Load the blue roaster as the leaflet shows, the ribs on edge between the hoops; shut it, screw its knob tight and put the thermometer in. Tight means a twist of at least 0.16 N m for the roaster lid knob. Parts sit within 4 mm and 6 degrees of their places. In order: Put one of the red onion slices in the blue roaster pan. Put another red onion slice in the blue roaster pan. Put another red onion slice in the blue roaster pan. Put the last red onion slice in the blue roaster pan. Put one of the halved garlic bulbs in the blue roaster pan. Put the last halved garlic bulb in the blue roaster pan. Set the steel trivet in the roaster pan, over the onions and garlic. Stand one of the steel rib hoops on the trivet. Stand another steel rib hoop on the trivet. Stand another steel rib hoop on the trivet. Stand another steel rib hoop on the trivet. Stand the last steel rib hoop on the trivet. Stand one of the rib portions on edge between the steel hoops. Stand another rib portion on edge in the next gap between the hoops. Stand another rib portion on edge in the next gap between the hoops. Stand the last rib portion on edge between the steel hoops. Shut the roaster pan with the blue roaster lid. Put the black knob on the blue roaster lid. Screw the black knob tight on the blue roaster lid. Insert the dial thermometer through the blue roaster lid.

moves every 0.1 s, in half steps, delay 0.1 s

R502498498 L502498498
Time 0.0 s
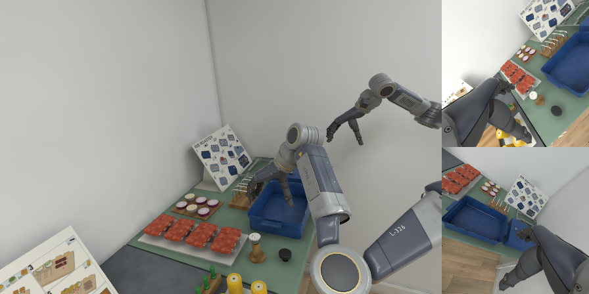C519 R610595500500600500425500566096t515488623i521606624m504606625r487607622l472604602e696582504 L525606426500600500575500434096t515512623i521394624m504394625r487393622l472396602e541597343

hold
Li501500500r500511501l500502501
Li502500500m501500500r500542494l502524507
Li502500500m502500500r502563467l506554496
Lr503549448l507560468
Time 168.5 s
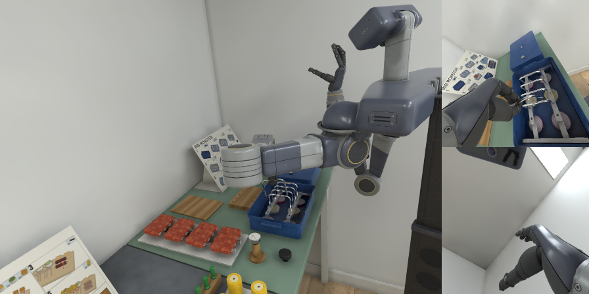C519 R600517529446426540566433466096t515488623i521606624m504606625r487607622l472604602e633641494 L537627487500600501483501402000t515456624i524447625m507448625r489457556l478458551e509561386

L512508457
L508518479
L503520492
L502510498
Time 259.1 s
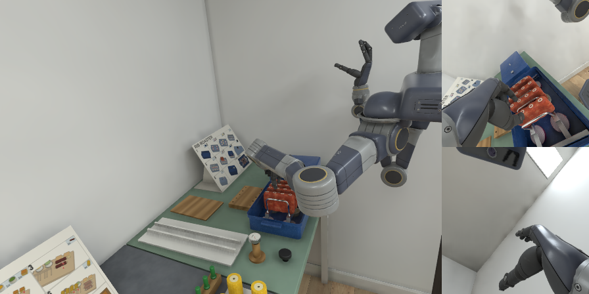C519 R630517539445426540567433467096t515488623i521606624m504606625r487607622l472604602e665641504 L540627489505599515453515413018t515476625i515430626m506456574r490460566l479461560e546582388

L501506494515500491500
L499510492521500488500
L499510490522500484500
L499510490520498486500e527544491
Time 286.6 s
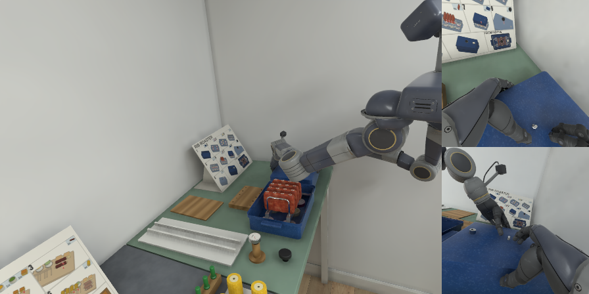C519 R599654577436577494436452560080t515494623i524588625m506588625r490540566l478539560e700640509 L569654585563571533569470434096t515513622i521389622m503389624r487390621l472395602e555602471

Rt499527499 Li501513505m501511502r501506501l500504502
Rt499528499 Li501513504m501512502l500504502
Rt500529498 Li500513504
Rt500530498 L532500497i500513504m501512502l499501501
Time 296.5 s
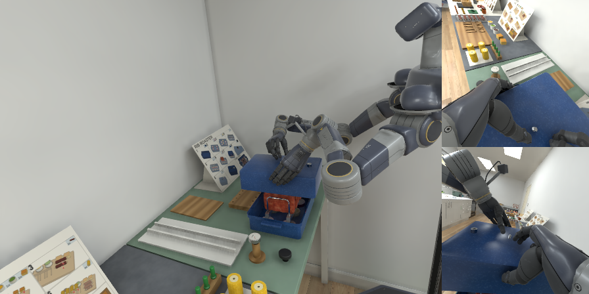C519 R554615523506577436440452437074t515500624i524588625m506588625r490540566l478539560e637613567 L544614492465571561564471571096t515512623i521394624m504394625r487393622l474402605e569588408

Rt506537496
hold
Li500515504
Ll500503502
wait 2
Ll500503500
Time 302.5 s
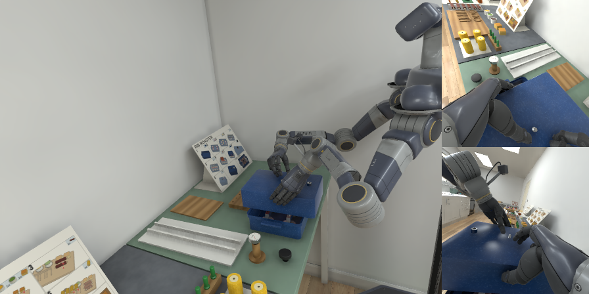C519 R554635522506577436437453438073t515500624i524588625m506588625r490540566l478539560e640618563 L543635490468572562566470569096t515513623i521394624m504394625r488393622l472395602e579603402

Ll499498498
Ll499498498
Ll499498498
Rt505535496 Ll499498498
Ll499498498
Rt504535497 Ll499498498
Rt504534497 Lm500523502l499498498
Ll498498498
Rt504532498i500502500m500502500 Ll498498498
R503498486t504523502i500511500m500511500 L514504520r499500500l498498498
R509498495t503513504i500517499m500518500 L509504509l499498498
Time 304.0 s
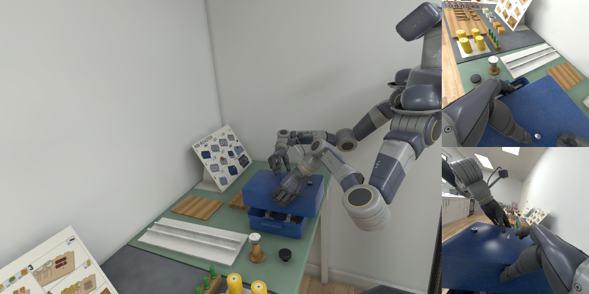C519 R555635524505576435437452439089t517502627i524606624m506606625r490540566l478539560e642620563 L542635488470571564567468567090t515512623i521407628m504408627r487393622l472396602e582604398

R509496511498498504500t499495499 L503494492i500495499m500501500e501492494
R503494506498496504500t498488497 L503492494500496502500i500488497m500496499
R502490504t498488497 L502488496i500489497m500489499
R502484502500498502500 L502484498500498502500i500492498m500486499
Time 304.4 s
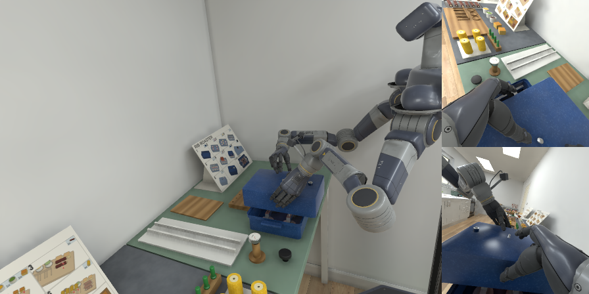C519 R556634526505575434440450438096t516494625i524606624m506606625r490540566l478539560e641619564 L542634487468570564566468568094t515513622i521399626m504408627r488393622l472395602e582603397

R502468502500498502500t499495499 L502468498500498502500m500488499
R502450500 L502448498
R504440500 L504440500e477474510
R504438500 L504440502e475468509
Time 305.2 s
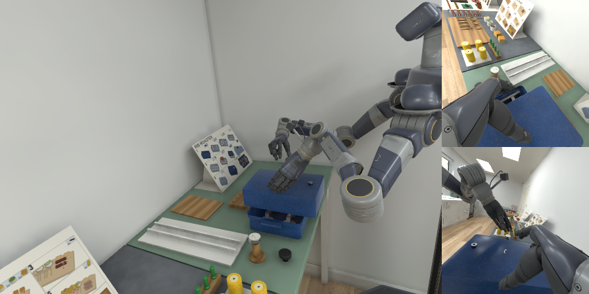C519 R557618526502576435438450440096t515488623i524606624m506606625r490540566l478539560e643619566 L541618487470570565569469566096t515512623i521394624m504394625r488393622l472395602e579596397

R529500489504528502500 L480498502498528498500
R531498487506530503500 L477498506498530498500
R532498485506530503500 L475498507498532498500e508486483
R530498483506532501500 L473498509498534500500e503482486
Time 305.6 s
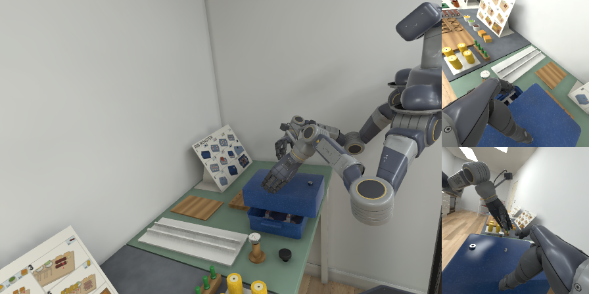C519 R562618523487578439427451452096t515488623i524606624m506606625r490540566l478539560e656629564 L536618488487572568581468550096t515512623i521394624m504394625r488393622l472395602e581594392

R530498481506532501500 L475498511498534500500e499484494
R528498479506530501500 L476498514498532498500
R527498477506530501500 L476498516498532498500
R525498476508530501500 L478498518498532500500
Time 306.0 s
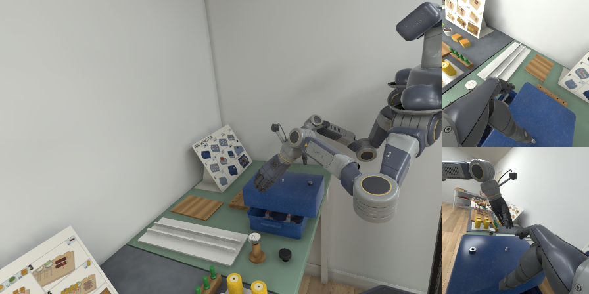C519 R568618519473581448417453469096t515488623i524606624m506606625r490540566l478539560e666636556 L530618490506573568590467528096t515512623i521394624m504394625r488393622l472395602e580591392

R523498474508530499500 L480498520498532500500
R523498472506532499500 L480496522498532500500
R521498472506532499500 L481496524498532500500e475486526
R517498472506530499500 L483498526496532500500e475488528
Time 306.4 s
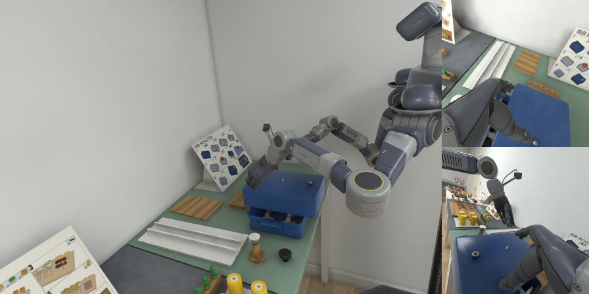C519 R572618514462583460412454488096t515488623i524606624m506606625r490540566l478539560e671640548 L526618495523574564594466505096t515512623i521394624m504394625r488393622l472395602e576589396

R515498471506530499500 L485498527496532502500e474490534
R515500469506532497500 L487498529498532502500e474492538
R511500467506532497500 L489498531498530500500e474494541
R509498469506532497500 L491498531498530500500e473494545
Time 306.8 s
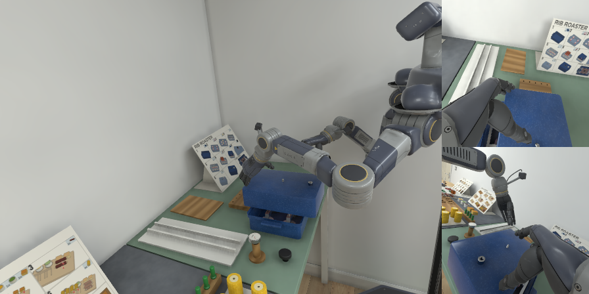C519 R575618507456586474410456507096t515488623i524606624m506606625r490540566l478539560e670641544 L523618501538575554592466482096t515512623i521394624m504394625r488393622l472395602e570587405

R507498467506532497500 L493498533496532502500e475494550
R504498466506532497500 L494498536496534502500e474488554
R502498466506532497500 L498498536498534502500
R500496466504532496500 L500498536498532502500
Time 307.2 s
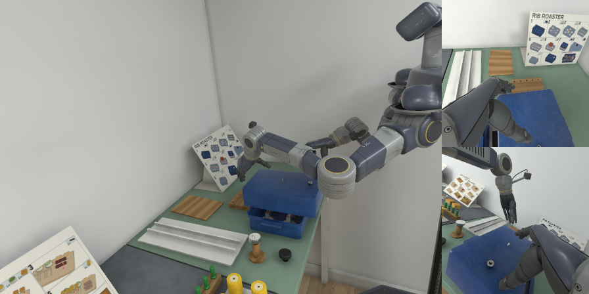C519 R575618500454588489414458527096t515488623i524606624m506606625r490540566l478539560e658637541 L521618508550576541585466460096t515512623i521394624m504394625r488393622l472395602e565585416

R499496468505530494500 L502498534498530502500
R497498472505528494500 L505496531498528502500
R498498478502522496500 L505498525498522502500
R500498484500514498500 L506498519498514502500
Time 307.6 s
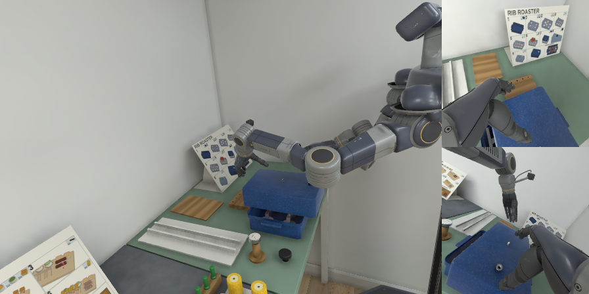C519 R574618493456590502420460545096t515488623i524606624m506606625r490540566l478539560e646632534 L521618514558577527574465442096t515512623i521394624m504394625r488393622l472395602e562583427

R501498492500508498500 L505498511500508502500
R502498498
L504498500
hold
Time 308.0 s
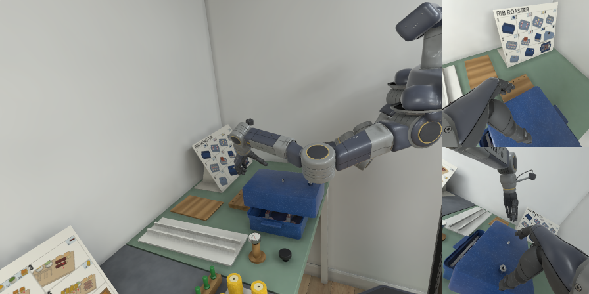C519 R574618492457590505422460549096t515488623i524606624m506606625r490540566l478539560e643630532 L521618516558577524571466438096t515512623i521394624m504394625r488393622l472395602e561582429

hold
hold
hold
R504498502 L504500502
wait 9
R504516502500502502500 L510514505500502500500
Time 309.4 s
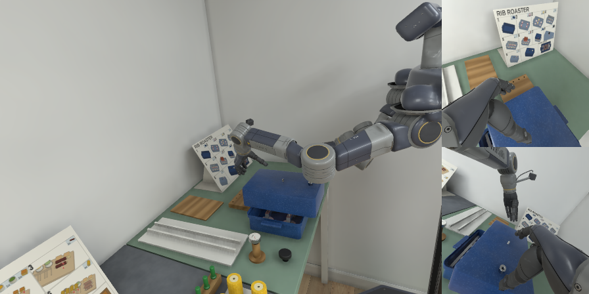C519 R574618492457590505422461549096t515488623i524606624m506606625r490540566l478539560e644630532 L521618516558578524571466438096t515512623i521394624m504394625r488393622l472395602e561583429

R504534504 L515530508500504500500
R504542504500502500500 L515538508
R504542504500504500500 L514540505500502500500e504516502
R504542502 L510540503
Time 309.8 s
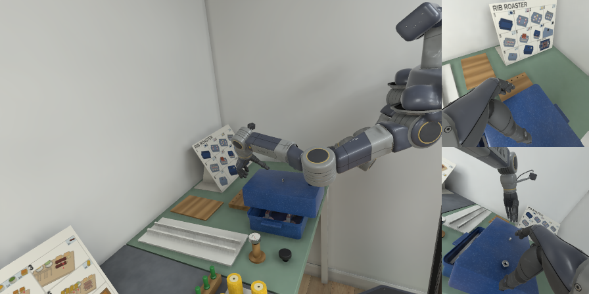C519 R574625493457590505423460550096t515488623i524606624m506606625r490540566l478539560e649634534 L523625517559577523570466437096t515512623i521394624m504394625r488393622l472395602e562587429

R502540502 L504538500
R500532502 L506532499
R495520506 L510520497
R493508507e497500510 L515508493
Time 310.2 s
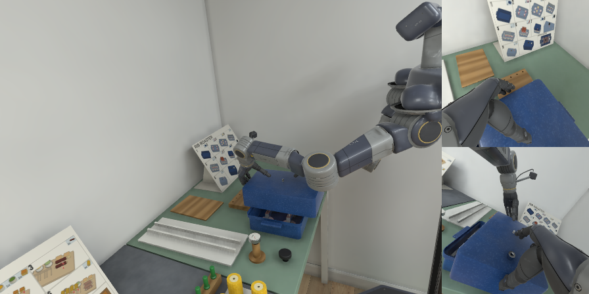C519 R573633493457590506424460551096t515488623i524606624m506606625r490540566l478539560e654636535 L524633517559577523569465437096t515512623i521394624m504394625r488393622l472395602e564590429

R491500507 L517502492
R489498509 L517500492
R487498509t500503501 L519500492i500502501m500502500
R487498511t500505502 L521500492i500504502m500504501l499501500
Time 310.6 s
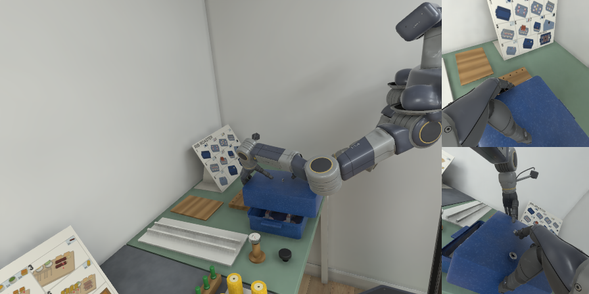C519 R571634494457590505423461551096t515482621i524606624m506606625r490540566l478539560e652635536 L527634516558578523570467437096t515512623i521390623m504390625r488391621l472394601e564592426

R487498513t501508503 L523500492i500506502m500506501r499503501
Rt501513505 Li500508503m500507501
R491498511t502518507 L520500498i500509504m500509502r500505501l499503502
Rt502522508 Li501510504
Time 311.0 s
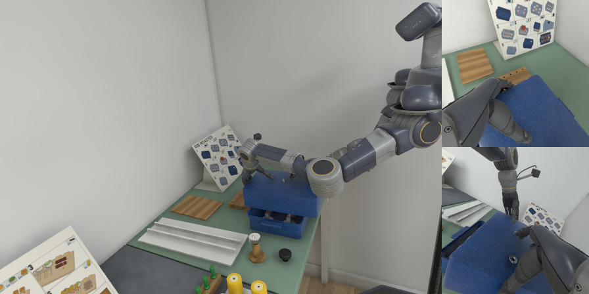C519 R570634495458590505422461550096t514474617i524606624m506606625r490540566l478539560e652635536 L527634515558578523570467437096t515513622i521389622m504389624r487390621l472394601e565592424

Rt502526509 Li501512504m501510502r501506501l500503502
Rt502528510 Li501513505m501511502r501506502
Rt502528509 Lm501512502l500503502
Rt503530509 Li501514505m501513502l500503502
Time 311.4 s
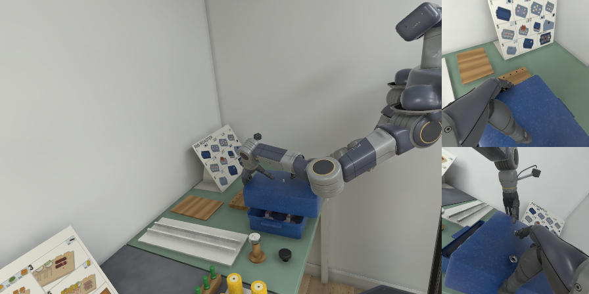C519 R570634494458591504422461550096t514477618i524606624m506606625r490540566l478539560e652635536 L527634515558578524570467437096t515513623i521389622m504389624r487391621l472395602e565592424

Li501515505m501514502r501507502
R489496513t503533510 L520500498i501516505m501514502r501507502
R489488513t503534510 L520490498i501516505m501515502r501507502l501503502
R489476513t503535510 L520478498i500517505m501515502r501508502
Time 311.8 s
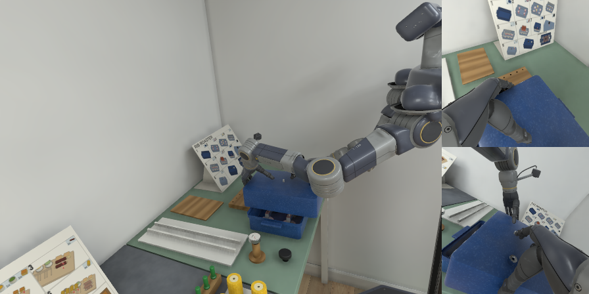C519 R570633494458591504422461550096t514477618i524606624m506606625r490540566l478539560e652635536 L527633515558578524571467437096t515512623i521391623m504390625r487392621l472395602e565592424

R488462515t503536509 L520464498i500517505m501516502e494478495
R488446515t503538509 L522452498i500517505l500502501
R491438513t502539510 L520444498i500517505m501517502
R497440508t499520504 L512438499m500511501r500502501l500498499
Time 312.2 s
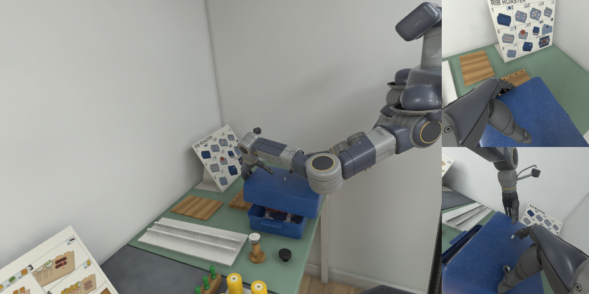C519 R569625495457590505423461551094t519498626i524606624m506606625r490540566l478539560e646632535 L529625515558578523570466437096t515512623i521401626m504398626r488397623l472398604e564587423

R504444502502498500500t498491498 L504442498i500494499m500497500r499497499
R504454502502496500500t498479496 L502454498498498500500i500488497m499489499r499495499
R505474507500492502500t498480496 L500472496500492500500i500488497m499489499
R507490509500488500500t499488497 L499488492500488500500r500497499e501492486
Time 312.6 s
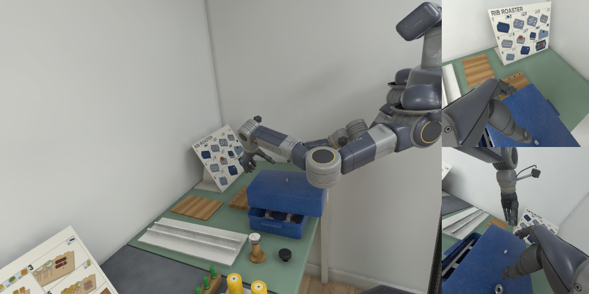C519 R568614496457590505422460549095t516496625i524606624m506606625r490540566l478539560e641628534 L529614514558578523571466438096t515512623i521399626m504398626r487395622l472396602e563583422

R507496511500486500500 L499496488500484500500e504494478
R507498513500482502500 L499498486500482500500i500497499
R509500515500482502500 L499500486500482500500
R507498515500482500500 L499500486500482500500
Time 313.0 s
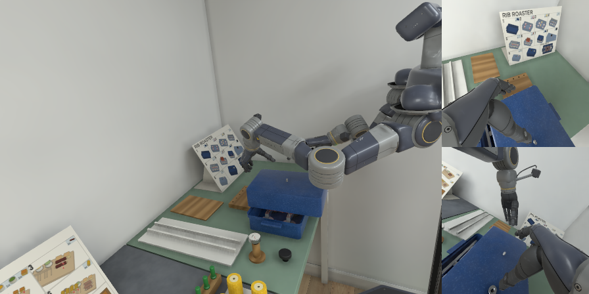C519 R569613499456590500417460539096t515488623i524606624m506606625r490540566l478539560e646631538 L528613511555578531578466448096t515512623i521395625m504395626r487393621l472396602e564582417

R505498515500480500500 L501498486500482500500m500499500
R504498517500482500500 L502498484500482500500
R506500517500482500500 L502498484500482500500
R505498515498480500500 L501498486500482500500
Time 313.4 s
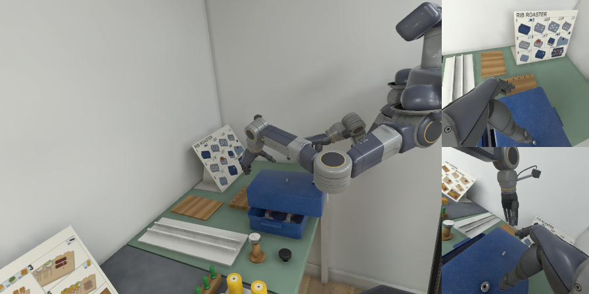C519 R570613502457590494412460527096t515488623i524606624m506606625r490540566l478539560e651634542 L527614508550578538585466459096t515512623i521394624m504394626r487393621l472396602e566583412

R504498517498482500500 L501498486500480500500
R502500516500482502500e518504522 L504500484500480500500
R502500516500482502500e516504522 L504500484500482500500e508494479
R503498514500482500500e514504516 L504498484500482500500
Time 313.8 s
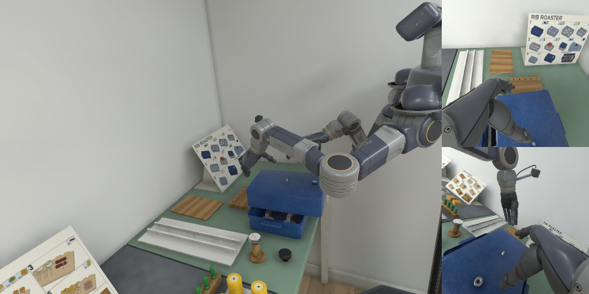C519 R570613505458590487410460514096t515488623i524606624m506606625r490540566l478539560e655635546 L527614505544577546590465472096t515512623i521394624m504394626r487393621l472396602e568583407

R501498514500480500500 L506496484500482500500
R500500516500480500500 L506498484500482500500
R500500516500482500500 L505500486498482500500
R500498516500482500500 L505498486498482500500
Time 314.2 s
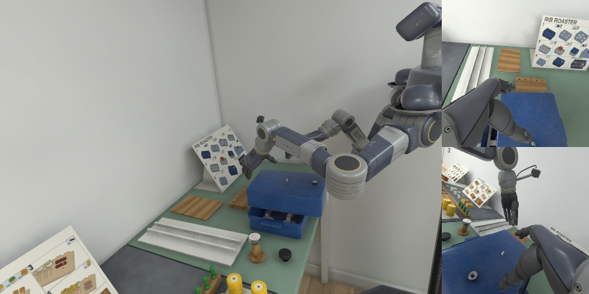C519 R570613508461590481408460500096t515488623i524606624m506606625r490540566l478539560e657635549 L527614501537577552593465485096t515512623i521394624m504394626r487393621l472396602e570582403

R498498516500482500500 L507498487500482500500
R498498516498482500500 L508498485500480500500
R499498514498482500500 L510498485500482500500
R499498514500480500500 L509498487500482502500
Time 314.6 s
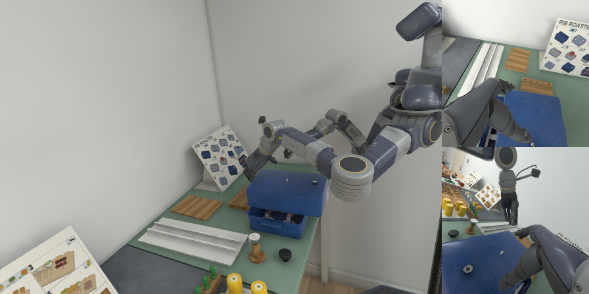C519 R569613511464590475409460487096t515488623i524606624m506606625r490540566l478539560e658635552 L528613498529577556594465499096t515512623i521394624m504394626r487393621l472396602e572582399

R499500514500480502500 L509500487500482500500
R496500516500482502500 L509498487500482500500e505492490
R494498516500482500500 L509498487500482500500
R495498514500482500500 L509498487500482500500
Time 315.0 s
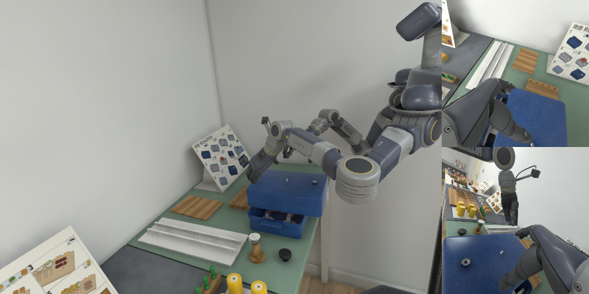C519 R568613514468590471412460474096t515488623i524606624m506606625r490540566l478539560e657633556 L529613495520577560593466513096t515512623i521394624m504394626r487393621l472396602e574581396

R495500514500482500500 L511500487500480500500
R495498514500482500500 L511500489500480500500
R495498514500480500500 L513498489500482500500
R495500514500480500500 L513498489498482500500
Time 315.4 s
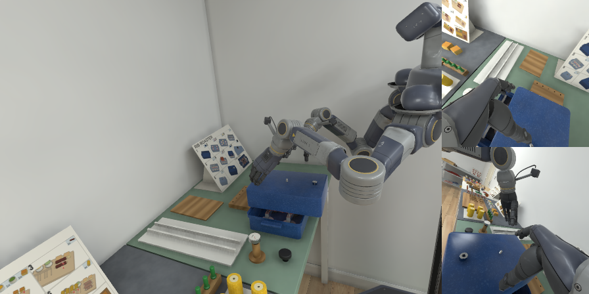C519 R566613516472590466417460461096t515488623i524606624m506606625r490540566l478539560e655630560 L530614492511577562590465527096t515512623i521394624m504394626r487393621l472396602e575581395

R495498512500482500500 L513498489498482500500e498490500
R493498511500482500500 L513498489500482500500e500492498
R493498511498482500500 L513498489500482500500e500496498
R493500511500482500500 L513500489500482500500
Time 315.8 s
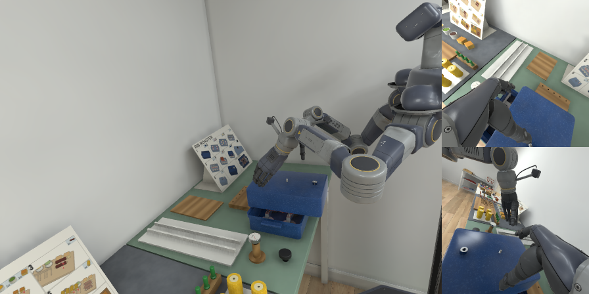C519 R564613519478590463424460449096t515488623i524606624m506606625r490540566l478539560e652627563 L532613490502577563585465539096t515512623i521394624m504394626r487393621l472396602e575579394

R491500511500482500500 L513498491500482500500
R491498509500482500500 L515498491500482500500
R491498509500482500500 L515498491500482500500
R491498509500480500500 L515500491500480500500
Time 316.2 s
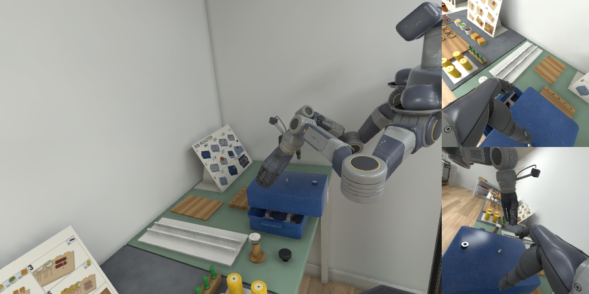C519 R562613521484590460431460439096t515488623i524606624m506606625r490540566l478539560e647623565 L534613488493577563579465551096t515512623i521394624m504394626r487393621l472396602e575580394

R491500509500480500500 L515498491500480500500
R489500509500482502500 L517498494500482500500e491490511
R489498507500482502500 L517498496500482500500
R491498507500482500500 L517498494498484500500
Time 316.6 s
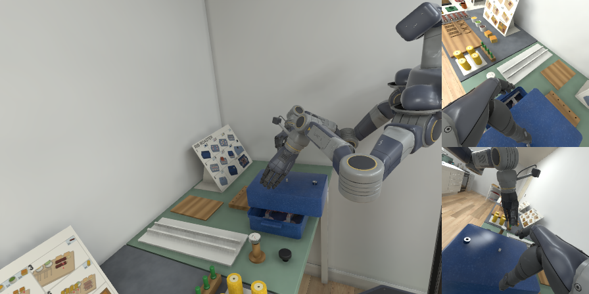C519 R559613523489590458442460429096t515488623i524606624m506606625r490540566l478539560e642618567 L536614486484577561570465562096t515512623i521394624m504394626r487393621l472396602e574578396

R491498507500486500500 L515498495498486500500
R493500505500488500500 L512500497500486500500
R496500504500490500500 L510500497500490500500
R498498502500494500500 L508498497500494500500
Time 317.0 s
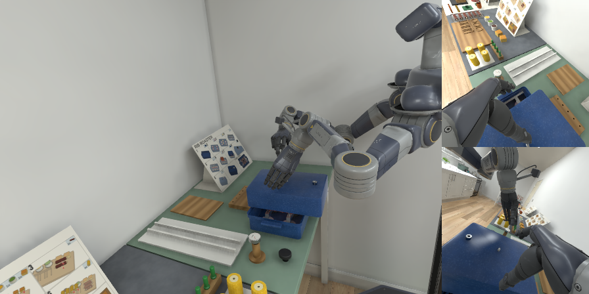C519 R557613524494590457450460423096t515488623i524606624m506606625r490540566l478539560e638614567 L539614485477578559563465570096t515512623i521394624m504394626r487393621l472396602e572578398

hold
hold
R504498500500500500500
hold
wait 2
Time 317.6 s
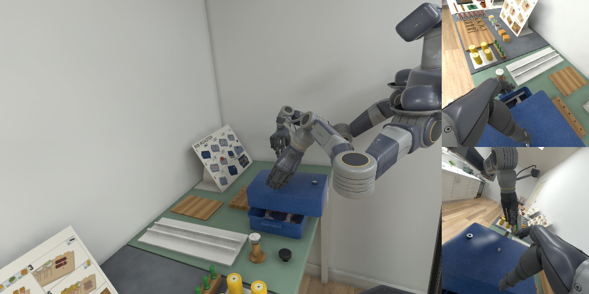C519 R556613524495590457451460422096t515488623i524606624m506606625r490540566l478539560e637613567 L539613484476578558561465571096t515512623i521394624m504394626r487393621l472396602e572578398

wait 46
R508500501500504500500t500506501i500493501m500493500 L498500502500504500500
R514502501498512500500t500511501i500488501m500488500 L494500503500512500500
R520502500498520500500t500512501i500487500m500488500 L487500507500520500500
R524502500496524500500t500511500i500490500m500489500 L483500508502524500500
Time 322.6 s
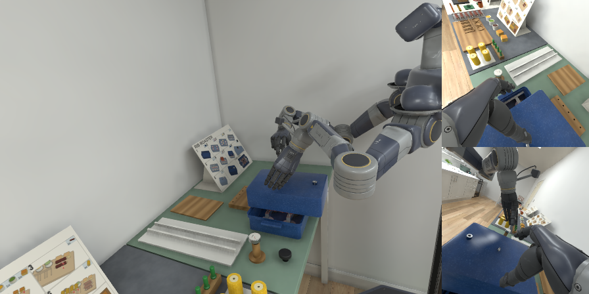C519 R558614524493590456446460426085t515497624i524595626m506597625r490540566l478539560e641617567 L538614485480578560566465567096t515512623i521394624m504394626r487393621l472396602e573579397

R528502499496528500500t500511501i500496501m500495500r500500499l501500499e548538499 L481500510502528500500e512500485
R531502495496532502500t500502500i500498500r500500501l501500500 L479500512500532500500
R533502493496534502500t500510500i500494500m500495500r499500500l500500499 L478500514500532500500
R533504491496532500500t501522498i499488500m500489499r500500498l500500498 L478500516502532500500
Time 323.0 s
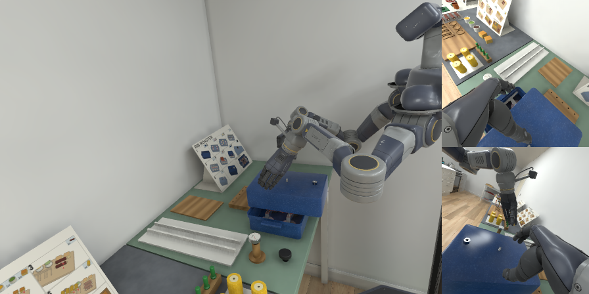C519 R563614523482588456431457442068t515506625i524588626m506590625r490540566l479539559e653627564 L533614487495577563579465550096t515512623i521394624m504394626r487393621l472396602e575580394

R533504489496532500500t500502500i500499500m500497500r500501500l500500501 L480500518502534500500
R531502487496532502500t500490500i500505500m500503500r500500501l500500501 L482502520502534500500e495498508
R532502483496532502500 L484502522500532500500e491498511
R532504481496532502500m500503500 L484500522500532500500e488504517
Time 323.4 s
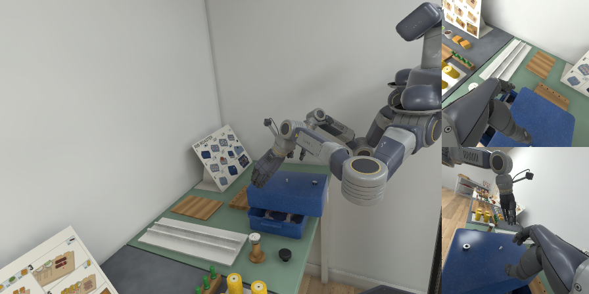C519 R570615521471587459419455462062t515510625i523586626m506586625r490540566l479539560e663635557 L529615492512577563589464528096t515512623i521394624m504394626r487393621l472396602e575580395

R532504479496534504500 L485500525502532498500e488506519
R531502477496534502500 L487500525500532498500
R529502475496532502500 L489500527500534500500
R527504473498532504500 L491502529500534500500
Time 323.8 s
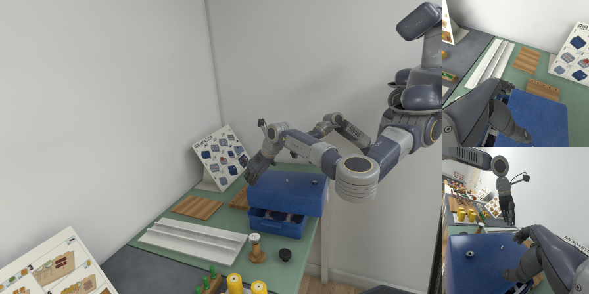C519 R576616516460585465413453486067t515506625i523588626m506588625r490540566l478539560e674641546 L526615497528576558592462504096t515512623i521394624m504394626r487393621l472396602e572582400

R525504470498532504500 L493502529500532500500
R525504468498532502500 L495500530500532500500
R524504466498534502500 L497500530500532500500
R520504466498534504500 L497500530500532500500
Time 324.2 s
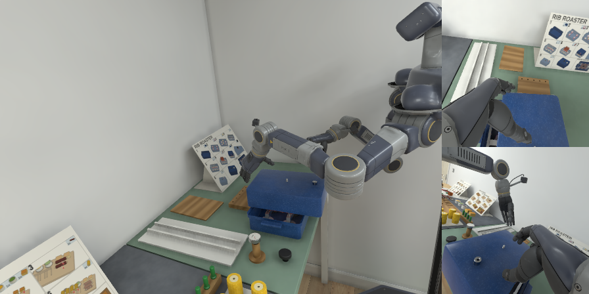C519 R580617509451583474413451509068t515506625i523588626m506588625r490540566l478539560e681643537 L524616503543576549590462480096t515512623i521394624m504394626r487393621l472396602e568583408

R518502464498534504500 L501502530500532500500e479496546
R516502461500534504500 L503502532500534500500e481492546
R512502461500534504500 L505500533500534500500
R510502461498532504500 L505500531500532500500
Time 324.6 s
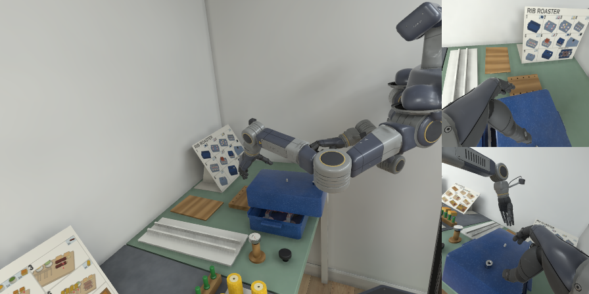C519 R584617501443581487420449532068t515506625i523588626m506588625r490540566l478539560e676642537 L524616509555575536582461458096t515512623i521394624m504394626r487393621l472396602e564582419

R508502463497530506500 L507502527500528500500
R506502464500528504500 L509500525500526500500
R503500470500522502500 L510498519500520500500
R502500480500514502500 L509498515500514500500
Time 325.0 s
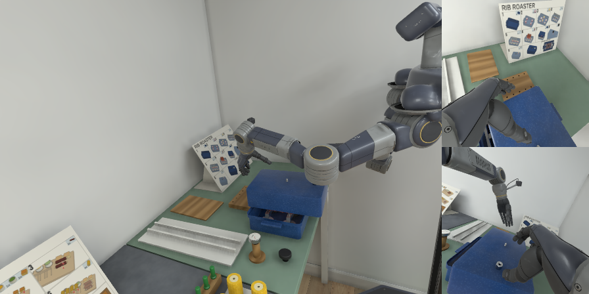C519 R584618493439579500431447549068t515506625i523588626m506588625r490540566l478539560e662639535 L525617515562575524570461441096t515512623i521394624m504394626r487393621l472396602e561581428

R503500490
R504498498500502500500 L504498502500502500500
hold
hold
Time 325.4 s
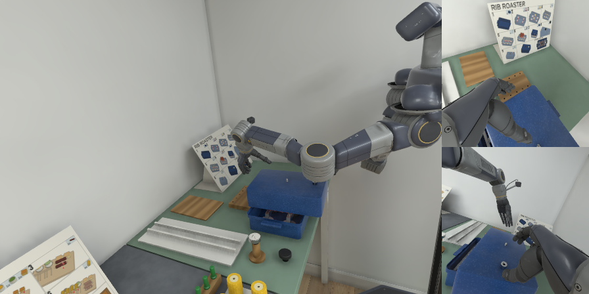C519 R584618491438579502434447553068t515506625i523588626m506588625r490540566l478539560e660639533 L526617516563575521567460438096t515512623i521394624m504394626r487393621l472396602e561581430

hold
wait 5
R502502500 L504502500
R500518502 L506516501
R500534502 L508532499
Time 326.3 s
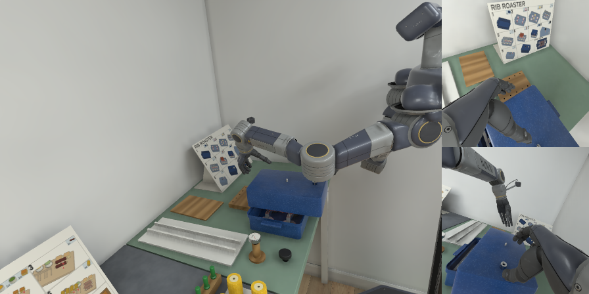C519 R584619491438579502434447553068t515506625i523588626m506588625r490540566l478539560e661639534 L526618516563575521567460438096t515512623i521394624m504394626r487393621l472396602e561582429

R500540502 L508540499
R500540502 L508542499e502516500
R502542502 L506542501
R502540502 L504540500
